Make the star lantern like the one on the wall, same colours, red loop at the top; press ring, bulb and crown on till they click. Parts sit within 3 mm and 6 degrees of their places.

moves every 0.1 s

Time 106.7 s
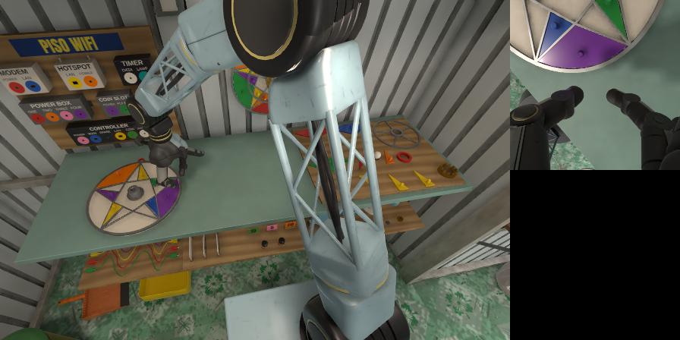C549 R442653380499600501533500594031t500472676i530624658m500526678r470621661e515518322

R555497515i500501499r500503497
R555500515r500503497
R556499515
R555500515r500503497e525493496
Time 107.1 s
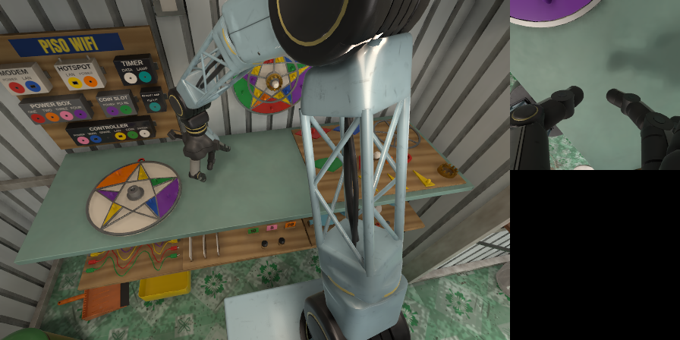C549 R466652387499600500533500594031t500472676i530624657m500526678r470619662e527514318

R554500515r500503497
R555500515r500503497
R555499514500499499500r500503497
R555500514r500503497
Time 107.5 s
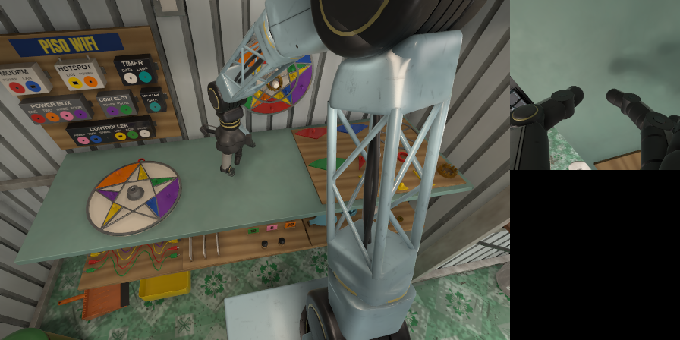C549 R490653393500600500532500595031t500472676i530624657m500526678r470616664e536511316

R555500515r500504496
R555500515
R555500515r500506495
R555500515
